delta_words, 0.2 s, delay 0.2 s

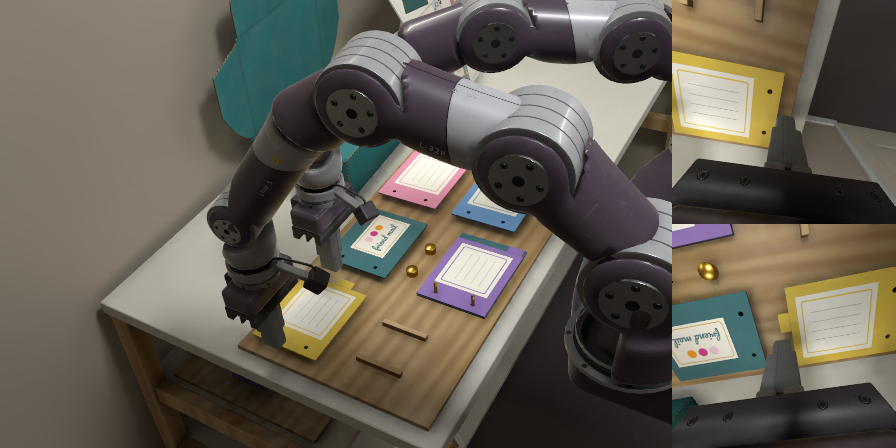R -101 810 900, 0 100 -1, -53 -1 -85, 0. L -181 812 757, 1 100 2, -54 2 -84, 0. Base. Camera 862, -7 63 77, 99 11 0

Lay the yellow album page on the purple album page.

R left 2 up 1 tipaway 0 open 1 L left 1 tipaway 0 open 1 B500500500
